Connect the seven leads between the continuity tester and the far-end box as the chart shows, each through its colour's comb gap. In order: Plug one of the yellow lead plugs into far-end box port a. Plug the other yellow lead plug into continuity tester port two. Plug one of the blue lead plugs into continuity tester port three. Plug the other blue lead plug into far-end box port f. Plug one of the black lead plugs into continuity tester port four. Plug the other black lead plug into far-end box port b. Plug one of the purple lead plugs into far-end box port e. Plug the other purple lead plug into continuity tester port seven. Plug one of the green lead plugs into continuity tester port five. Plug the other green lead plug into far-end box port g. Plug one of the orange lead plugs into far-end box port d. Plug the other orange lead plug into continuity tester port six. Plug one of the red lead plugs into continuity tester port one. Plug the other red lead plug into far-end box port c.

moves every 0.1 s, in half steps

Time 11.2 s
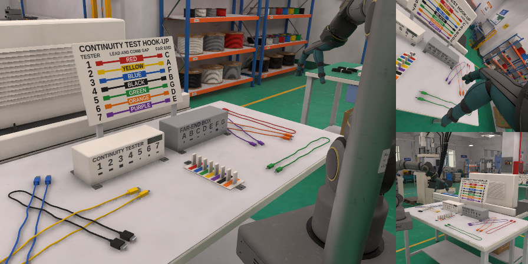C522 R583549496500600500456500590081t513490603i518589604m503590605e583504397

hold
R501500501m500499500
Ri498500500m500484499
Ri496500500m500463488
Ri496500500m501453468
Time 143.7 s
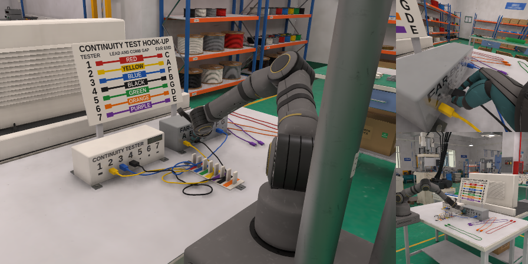C522 R504619538457580543568497573008t513526605i513553606m506538553e559540458

hold
hold
hold
Rt501510498i502489497
R499500501t501512497i502487496
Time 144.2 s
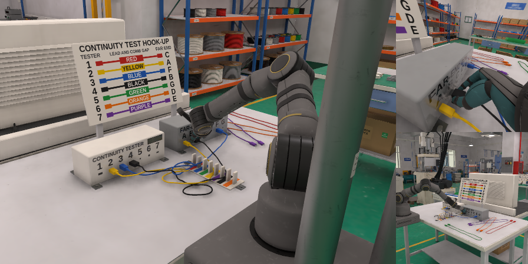C522 R504619538457579543568497573008t513526605i513553606m506538553e559541458

Rt501514496i502486495
Rt502515495i503484495
Rt502517494i503483494
Rt503522491i504478491
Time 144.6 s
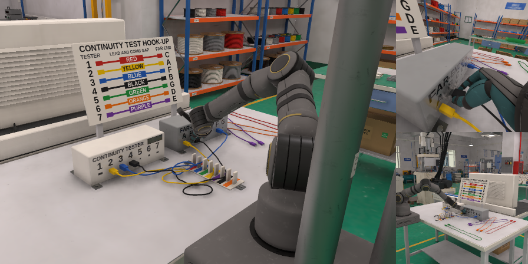C522 R504619539457579543568497573007t513526605i513553606m506538553e559541458

R494500503500502500500t504528487i505472486
R490500504i506471486
R488500505499504501500
R486500505
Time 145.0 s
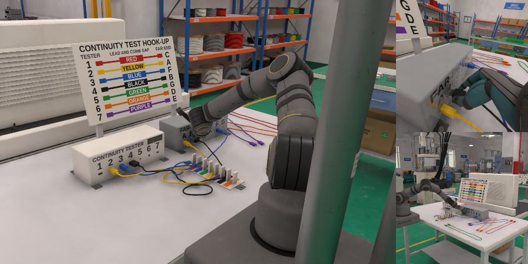C522 R503619539458579544568497573006t512527604i513553606m506538553e558541458

R484502506499504501500
R481502506
R480502508
R478502509
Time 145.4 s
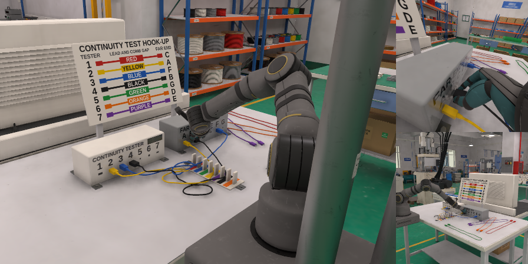C522 R503619539459580544570497571005t510528604i513554606m506538553e557542458

R477502510
R475502512e491516508
R477502513
R478502512t506525489
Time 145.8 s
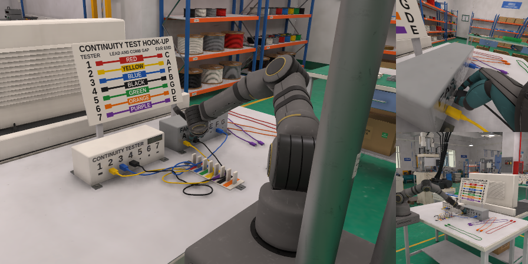C522 R501619540459580544571497571005t508529603i512554606m506538553e556543459

hold
hold
hold
R490502504501496501500
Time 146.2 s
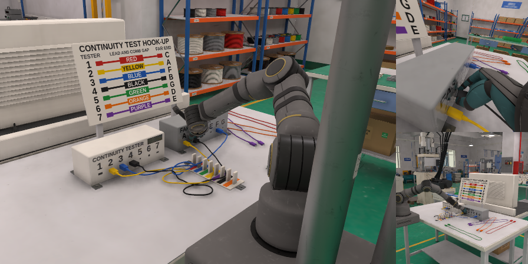C522 R501619541459580544571498571004t506529603i512554606m506538553e556544459

R499502499501494501500
R506500495
R509500492500494500500
R503500492
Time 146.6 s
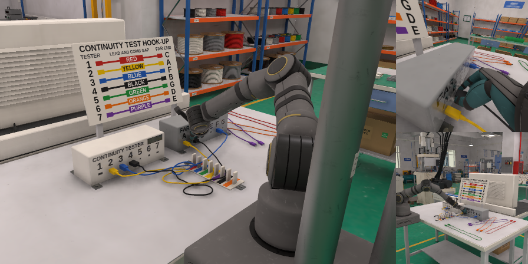C522 R502619540457579543569498572005t509528603i512554606m506538553e557542459

R495500494500500500500
R489500497500504500500
R485500498t504526489
R482500501
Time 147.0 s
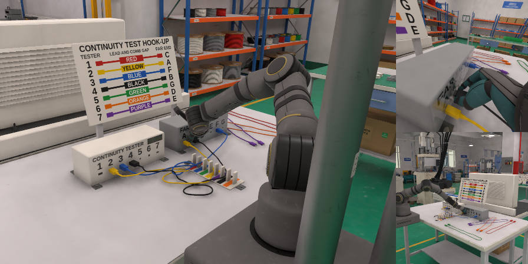C522 R501619540458579544570497571005t509529603i512555606m506538553e557542459

R480502502
R479502503
R478502506
R477502507
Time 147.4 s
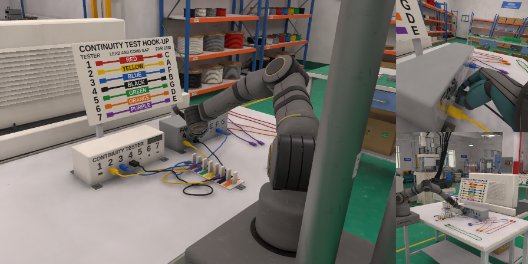C522 R501619540459580544571497570004t506530603i512556606m506538553e556543459

R477502510
R477502510
hold
hold
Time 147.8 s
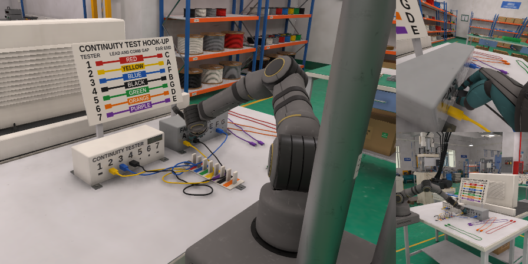C522 R501619540459580544571497570004t505530603i512556606m506538553e555543459

hold
R481502506t508518493i505475490
R486502502t503506498i502491498
R489502500t500499500i500501500
R492502497t500498500
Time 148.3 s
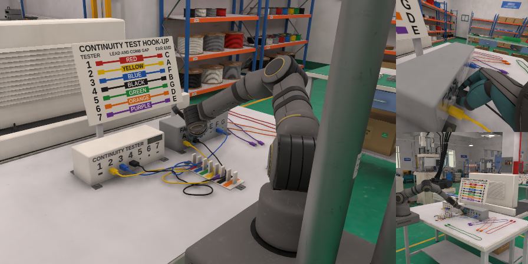C522 R500619540459580544571498570005t505530602i512558606m506538553e555543459

R494502497500496500500t500497500i500500499
R499502499497496497500t500497500i500500499
R506502497489496491500t501495501i500501500m500500501
R513502496482496486500t504495501i501498499m500499505
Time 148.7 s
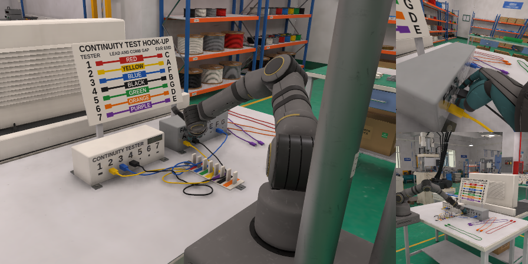C522 R500619540459581543570497572010t506527603i512561606m506538553e555542459

R519502494475496482500t506494502i501497500m500498506
R522502494475496482500t507494502m500499506
R517500495481498485500i500498500m500500505
R511500498489498491500t502499500m500500502
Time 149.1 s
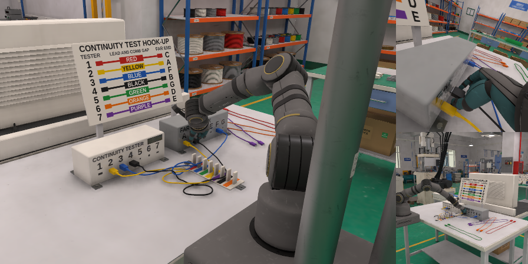C522 R503620538466589531568500573014t513521605i513559606m506536560e555542458

R504498499t499500500m499500502
Ri500499500
hold
hold
Rt500506500i500494500
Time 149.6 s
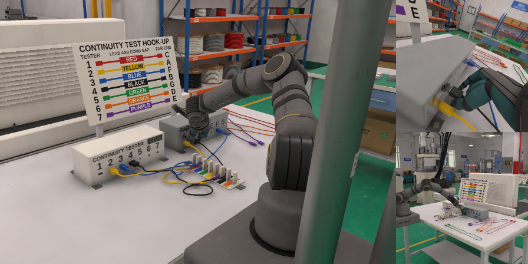C522 R504619538468590529568500573013t512521605i513558606m505536562e555541458

R501500501
Rt500506500i500493500
Rt500502499i500496499
Rt501508497i502491497
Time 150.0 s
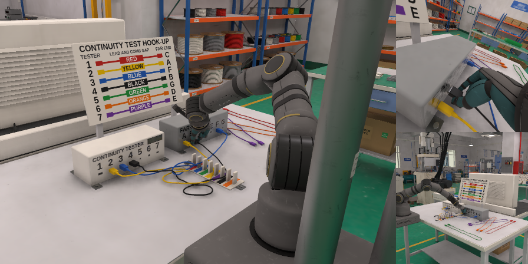C522 R504620538468590529568500573008t512524605i513554606m505536562e555541458

Rt502515495i503485495m500500498
Rt502519494i503483494
Rt502518494m501500497
R497500500500502500500t503524490i504476489m501500497
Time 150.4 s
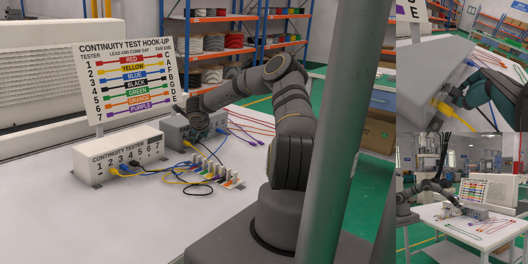C522 R504620538468590529568500573006t513526604i513553606m505536560e555541458

R493500501500504500500t503527488i504473487
R491500502t503528488i505472487m500500497
R490500504500504500500
R487500504i505472486m500500497
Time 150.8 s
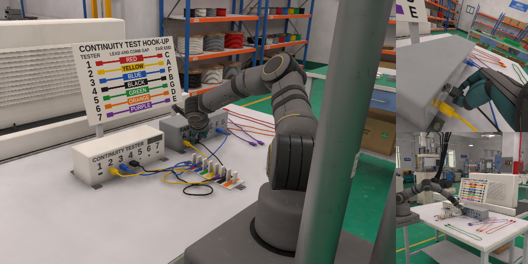C522 R504620538469590530569500572005t511527604i513553606m506536556e555542459

R484502504500502500500t505527488
R483502505e493514507
R481502506m500501498
R480500508501500501500
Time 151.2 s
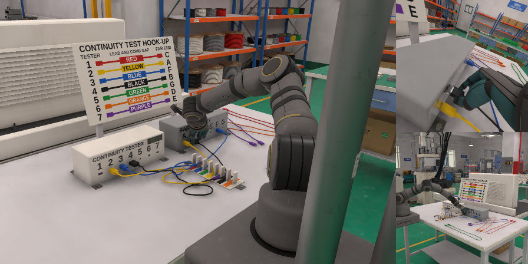C522 R503620539469590530571500571005t510527604i513553606m506537554e554543459

R480500510
R480500510t509526489
R478500512
hold
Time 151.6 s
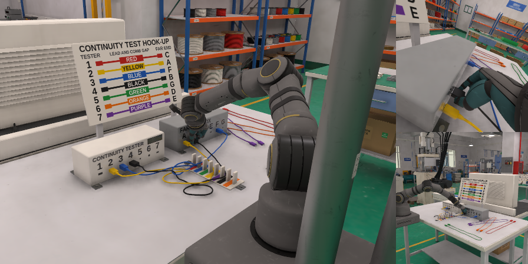C522 R502620540470590531571500570005t508528603i513553606m506537553e553544460

hold
Rt507526489
hold
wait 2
R494502503500496500500t506520493i504477491
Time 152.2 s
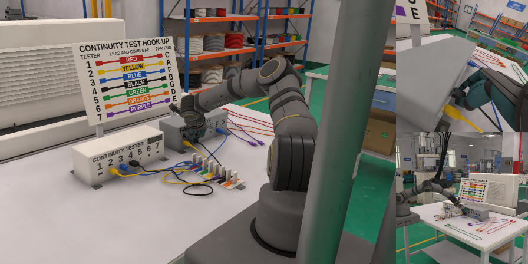C522 R502619540470590531571500570005t507528603i513554606m506537553e552545460

R502502496500494500500t502507498i501492498
R509502492500492500500t500499500i499500500
R515500489t500499500i499501500
R516498491t500498500i500501500
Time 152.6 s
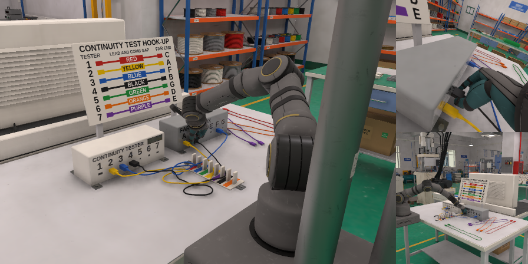C522 R502619539469590530569500572008t508526604i512556606m506537553e554543459

R513490493t499498500i500501500
R509482495500498500500t500496500i500504499m500500501
R510472493t503495500i500503499m500499505
R515460484t505496500i500501499m500498506
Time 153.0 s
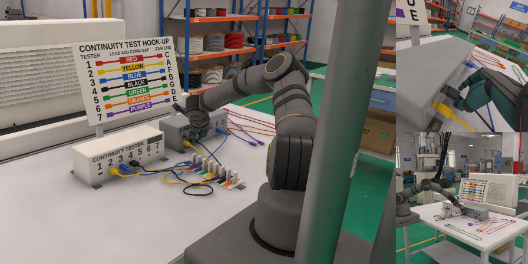C522 R505618538468590530568500573013t508522604i513559605m506537554e556541458

R524448473500498500500t504498501m500499506
R530434453500490500500m499500505
R531424433500478500500t501501500m500500502e557422435
R522424409499462501500t501501500m500500502
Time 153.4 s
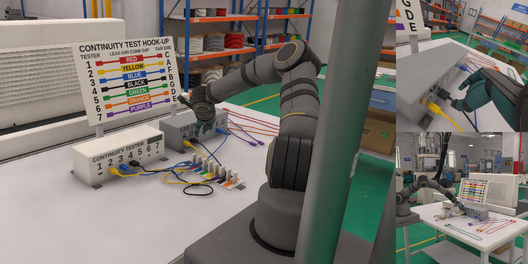C522 R509608532467590529565500576015t512520604i513558605m505536561e561531452

R513432390500446500500m500501501
R502442381500438500500
R497452381499436499500
R496460395497442500500m500500501e522440393
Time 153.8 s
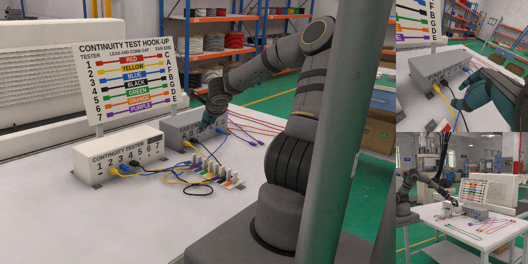C522 R510598515460590519540499591014t512521604i513558605m505536562e569518435

R495468412497450500500e517458409
R497476435497462500500e516474434
R496484455500474500500e512484454
R497490476500484500500e508492476
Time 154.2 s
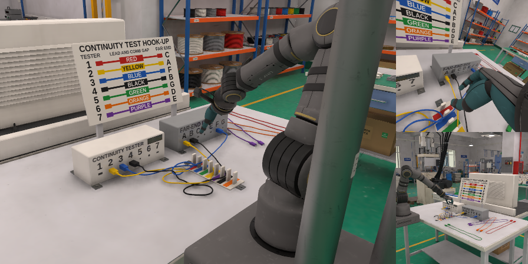C522 R509594503457590509520500598014t512521604i513558605m505536562e571512422

R498496489
hold
hold
hold
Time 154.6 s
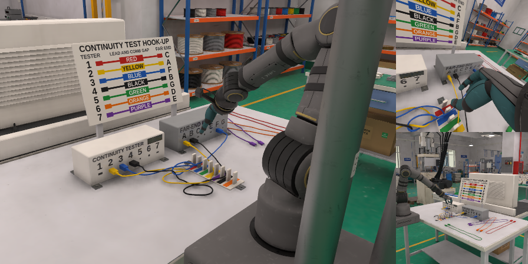C522 R509593501457590507515500599014t512521604i513558605m506536562e572511421

hold
B500495500
B499487500
B499476500
B498466500
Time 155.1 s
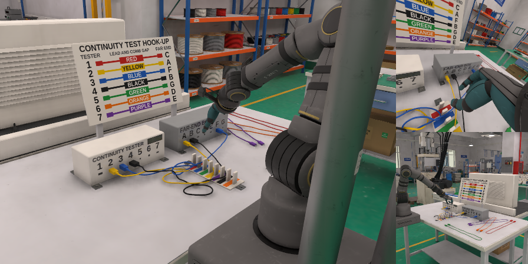C522 R511593502457590507515499599014t512521604i513558605m506536562e575511424

B498457500
B497449500
B497442500
B497435500
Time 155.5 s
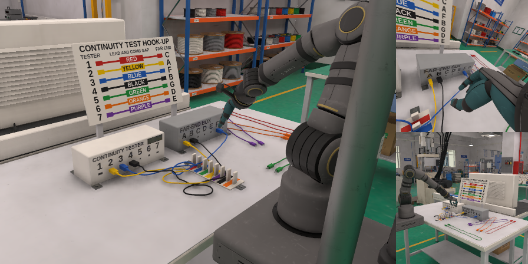C522 R526593517457590507515500599014t512521604i513558605m506536562e589511438

B497430500
B497427500
B496425500
B496424500
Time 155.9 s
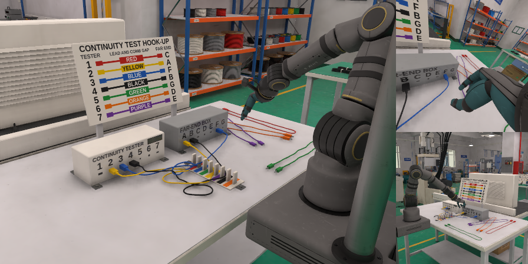C522 R544593534457590507515500599014t512521604i513558605m506536562e609511457

B496425500
B497427499
B497431499
B497436500
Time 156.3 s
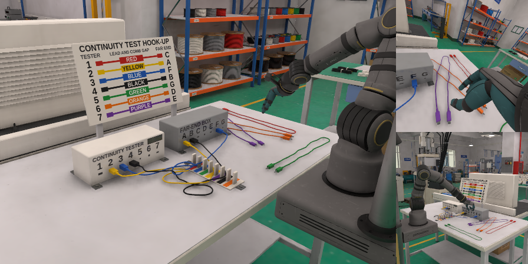C522 R568593558457590507515500599014t512521604i513558605m506536562e630511478

B497443500
B497450500
B498459500
B498468500
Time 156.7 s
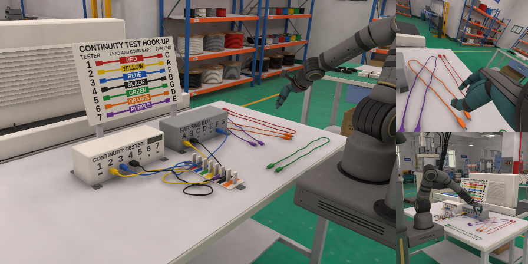C522 R583593572457590507515500599014t512521604i513558605m506536562e645511492

B499478500
B499488500
hold
hold
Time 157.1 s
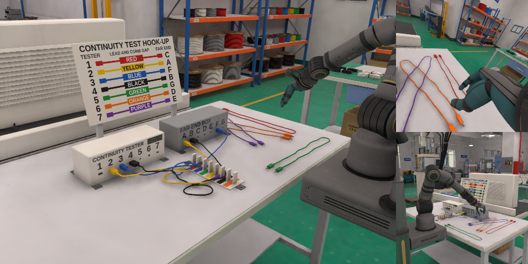C522 R587593576457590507515500599014t512521604i513558605m506536562e650511496

hold
hold
hold
R497498503501498501500
R483488511504492504500
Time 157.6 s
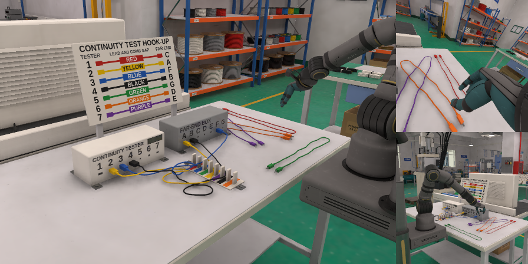C522 R587593576457590507515500599014t512521604i513558605m506536562e649511496

R459472524511480512500
R432452538519466518500e503514530
R403434548529448525500e499520544
R382420551535432530500e493526558
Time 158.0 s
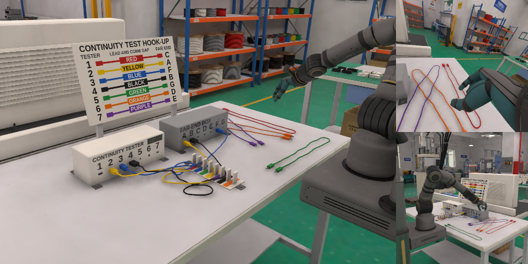C522 R578587580449586507501492600014t512521604i513558605m506536562e650513500

R369418544540416531500e488536573
R364426529543404529500e481546585
R367452505546392523500e467556595
R376490478545384513500e452566601
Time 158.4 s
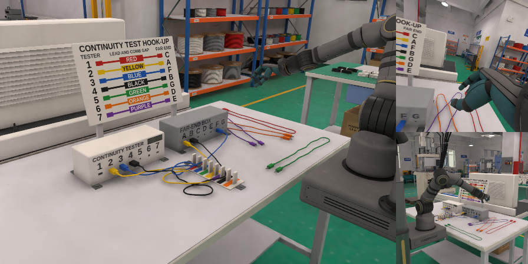C522 R559576586436577499464472589014t512521604i513558605m506536562e647519512

R393536451542376502500e431570599
R418578428539370489500e412574591
R447616410532368476500e395576577
R480636401524370464500e385576561
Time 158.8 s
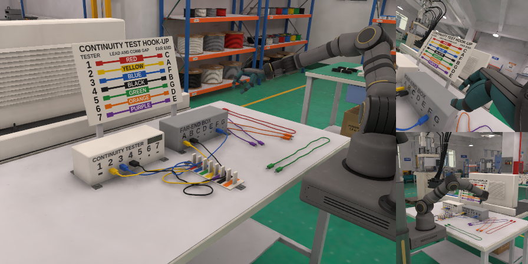C522 R542583576448581473416456532014t512521604i513558605m506536562e635530526

R511642403518376454500e382572543
R535630414512386448500e386566526
R548612429509400445500e393558514
R553584446507416448500e408550503
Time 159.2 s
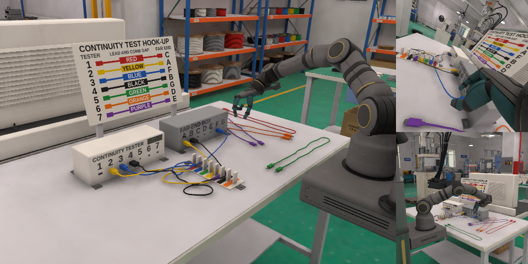C522 R545603563486591460406475476014t512521604i513558605m506536562e617540532

R547558462505434455500e427540497
R536536478503454465500
R522518488501474477500
R512508495500488489500
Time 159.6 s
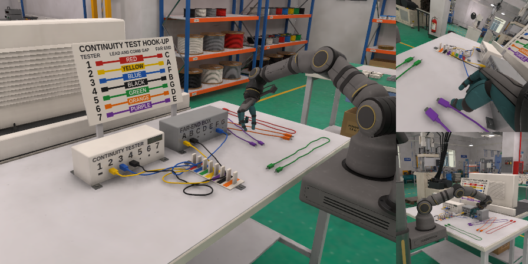C522 R554613556523590464418498443014t512521604i513558605m506536562e608546532

hold
hold
hold
R504514496t500502500i500498500
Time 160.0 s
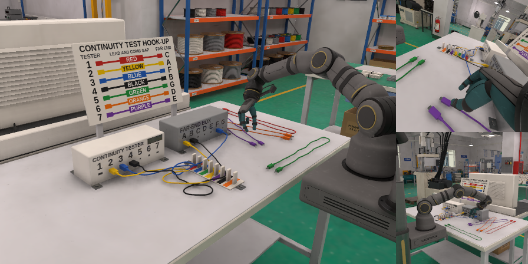C522 R555613556525590465419500441014t512521604i513558605m506536562e607546532

R509530492500498500500t501504499i501497499
R513550488t501513497i501488497m500500498
R515562486t500502500i500499500m500501500
R512560489500498500500t501508498i501493498m500500499
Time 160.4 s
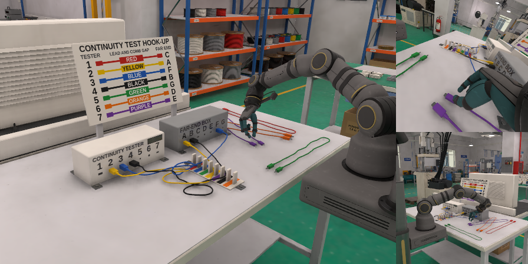C522 R556621554526590465419500441004t513528603i513552604m506537562e608547532

R507548493t500494502i500505502m500500501
R504530496
Ri499505502
hold
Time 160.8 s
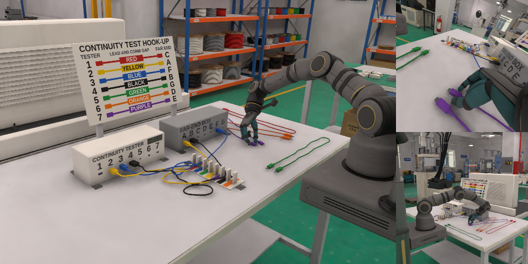C522 R557625554526590465420500440010t513524605i513556606m506536562e607550533

hold
Rt499506500i500494500
hold
Ri500493500
Rt500506500i501493500
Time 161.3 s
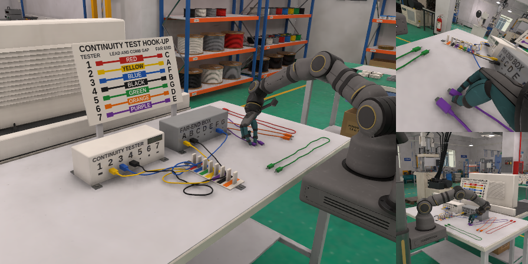C522 R557625554526590465420500440004t513528605i513551606m506536562e608550533

Rt500505498i501494498
Rt500513495i502487495m500500498
Rt502521491i504480490m500500497
Rt502523490i504480490
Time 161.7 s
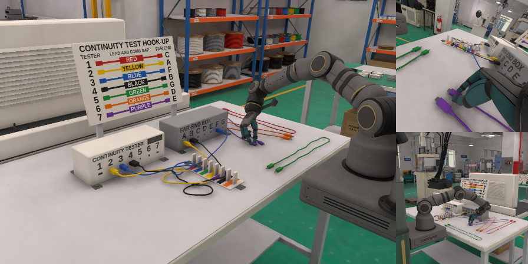C522 R557626554526590465420500440001t514529605i513549605m506537561e608550533

Ri504480491m500500497
Rt501522491m500500497
Ri504479491
Rm500500497
hold
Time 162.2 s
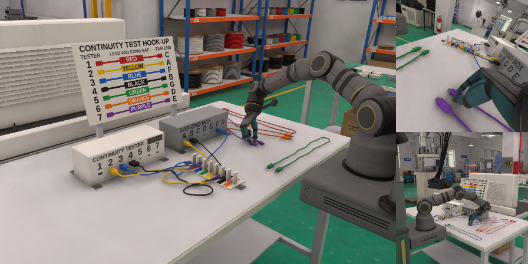C522 R557626554526590465420500440001t514529604i513549605m506537556e608550533

hold
R499482501m500500498
R499462501
R499436501500504500500t501519493i503482492m500501498
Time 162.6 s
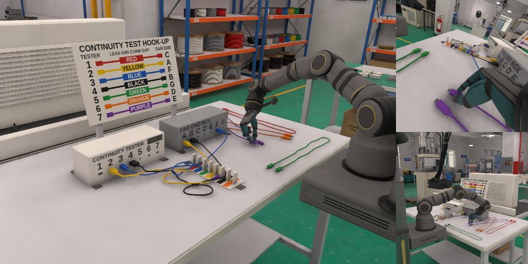C522 R557623554526590465420500440001t513529604i514549606m506537554e608549533

R500422500500510500500t501512496i502488495
R494426500500530500500t502510497i499490496m500501499
R489440497500552500500t505509497i496490496
R483464496500570500500t506510497
